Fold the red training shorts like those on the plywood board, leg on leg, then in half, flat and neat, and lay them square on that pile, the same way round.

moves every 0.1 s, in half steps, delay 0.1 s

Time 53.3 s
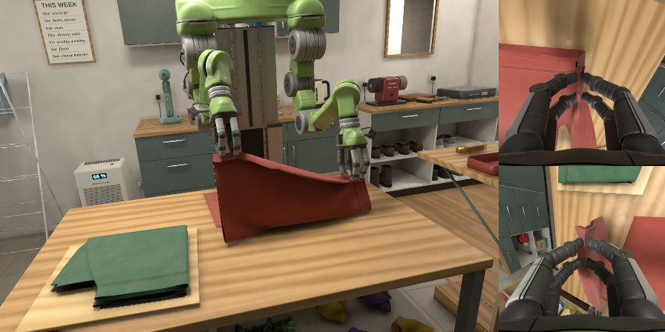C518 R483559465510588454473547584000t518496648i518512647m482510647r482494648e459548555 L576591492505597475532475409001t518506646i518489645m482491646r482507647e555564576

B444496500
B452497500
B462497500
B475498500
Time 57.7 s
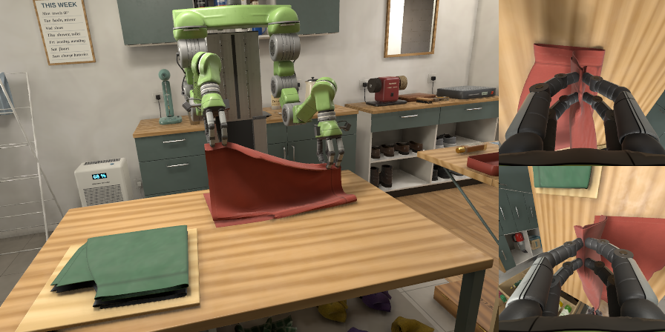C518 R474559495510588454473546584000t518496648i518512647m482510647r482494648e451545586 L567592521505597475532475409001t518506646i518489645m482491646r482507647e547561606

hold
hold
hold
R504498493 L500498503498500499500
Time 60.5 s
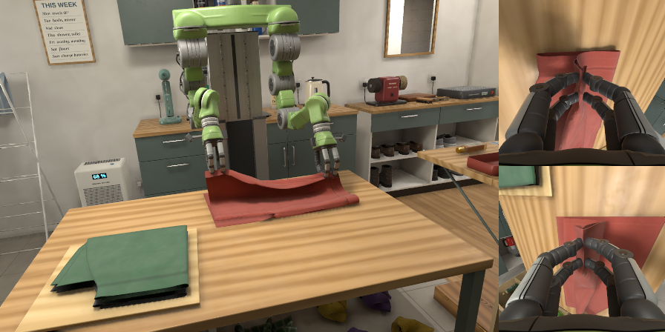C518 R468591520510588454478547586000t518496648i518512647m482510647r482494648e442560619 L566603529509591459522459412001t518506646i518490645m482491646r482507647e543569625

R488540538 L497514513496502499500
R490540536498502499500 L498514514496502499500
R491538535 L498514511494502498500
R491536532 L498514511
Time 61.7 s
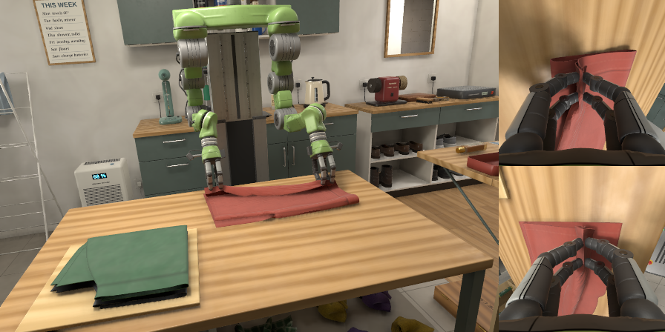C518 R463611535510588454480547586000t518496648i518512647m482510647r482494648e437561638 L565612534510588454518453414001t518507646i518490645m482491646r482507647e540571635

R499514507 L499506504
hold
Re503506500
hold
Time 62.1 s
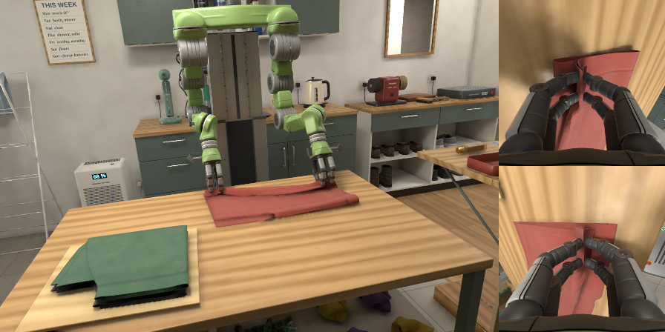C518 R463613536510588454480547586000t518496648i518512647m482510647r482494648e437561639 L565613534510588454518453414001t518507646i518490645m482491646r482507647e540571636

hold
hold
R499500502
hold
R500502500
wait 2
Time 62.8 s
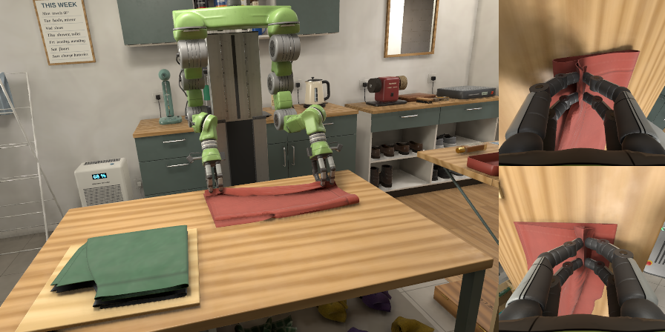C518 R463613536510588454480547586000t518496648i518512647m482510647r482494648e437562639 L565613534510588454518453414001t518507646i518490645m482491646r482507647e540571636

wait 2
R497498503503500500500t500521487i500468482m500470482r500529481 L500498503503500500500t500482489i500527485m500528483r500470481
R498498506506500500500t500500496i500490493m500491493r500507493 L499498504506500500500t500501497i500507496m500507495r500492494
R498496506507500501500t500479499i500516499m500518499r500478499 L498496506507500501500t500522500i500482501m500481500r500520499
R498496506507500501500t500467500i500527500m500528500r500468500 L496496507506500502500t500525501i500472502m500471501r500531500
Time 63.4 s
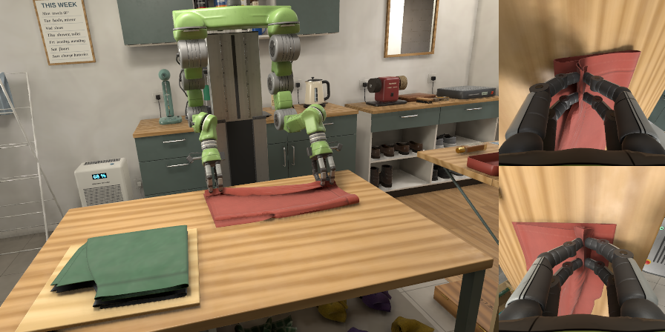C518 R463613536510589456480545587000t518495647i518511647m482510647r482494647e437562638 L565612535510589456518455413002t518508646i518490645m482491646r482507647e540571635

R499496507507500501500t500467500i500531501m500532501r500465500 L499496507506500502500t501530501i500467502m500467501r500534500
R499496507506500502500t500483500i500518501m500518501r500481500 L499494507507500501500t500516500i500482500m500482500r500519500
R498496509506500502500i500506500m500506500r500494500 L498494509507500501500t500506500i500494500m500494500r500507500
R498498509507500501500t500501500 L496494507507500501500
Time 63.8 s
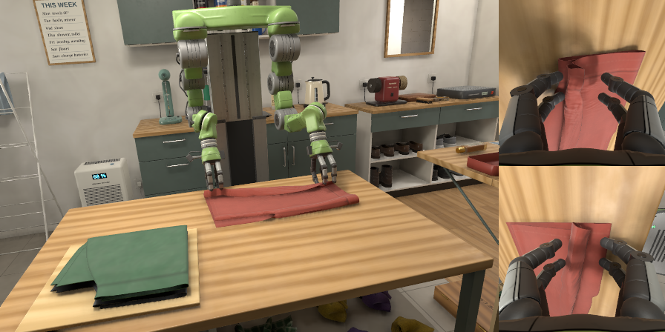C518 R463613538509591460479541589060t518461647i518538646m482538647r482462646e438561637 L565612536508591460519459411061t518539647i518461647m482461646r482538646e541571634

R498498509507500501500r500501500 L498496509507500501500r500499500
R496496507507500501500 L498496509507500501500
R496496510509500502500 L498496509507500501500
R496496510509500502500 L496494510506500502500
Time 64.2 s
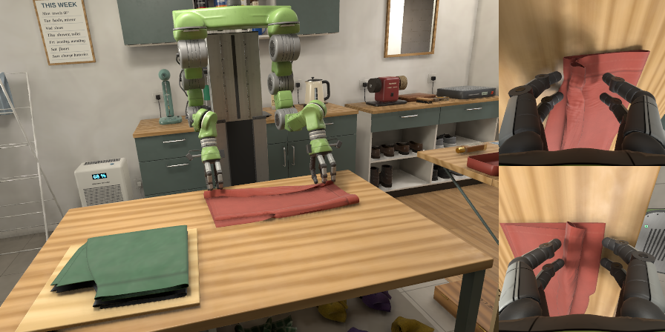C518 R462612539508593465479536591060t518462647i518538647m482539647r482462647e438561636 L564611538508593465519464409061t518538647i518462647m482462647r482539647e541570632

R498496509506500502500 L496494510506500502500
R496496510506500502500 L496494510507500501500
R497494513507500501500 L496494510509500502500
R497494513507500501500 L497492513507500501500
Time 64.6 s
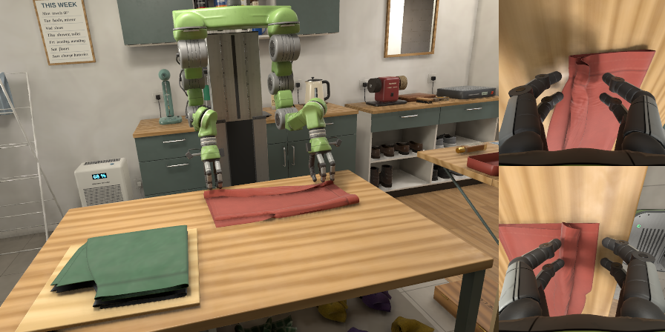C518 R461611542506595471478530593060t518462647i518538647m482539647r482462647e439560634 L563610540506595470520470407061t518538647i518462647m482462647r482538646e541569631

R497494513 L497490516504500501500
R495492517504500501500e499504507 L494490519504500501500e499496504
R494488519e499504507 L494488522504500501500e498490509
R494486519503500500500e499500507 L494486519e498490509
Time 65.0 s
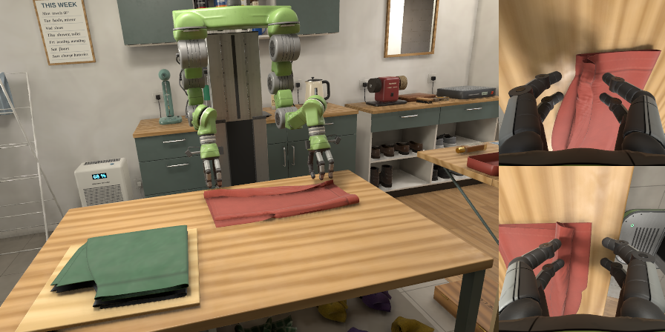C518 R460610544505596474478527594060t518462647i518538647m482539647r482462647e438560635 L562608543505596474520473406061t518538647i518462647m482462647r482538646e541569631

R497484516503500500500e499500504 L495484517503500500500e498492506
R498482511504500501500e501504498 L497482513504500501500e500494500
R499478504e502504491 L498478506e501494493
R500474500503500500500e503502487 L500476500e502496489
